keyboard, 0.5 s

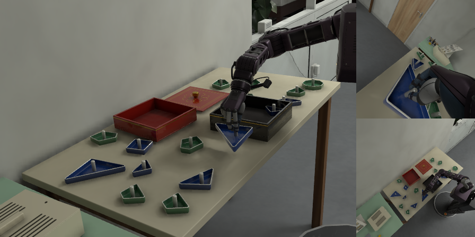R 142 580 1240, -3 100 -4, -58 -5 -81, 4, tips 12 31 105, 21 46 106, 6 50 106, -8 34 50, -18 32 45. Base. Camera 673, -3 40 92, 100 8 0

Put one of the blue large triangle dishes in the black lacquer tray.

> d31 r33 w104 q31 x4 ring 0 1 -2 little 0 2 -1
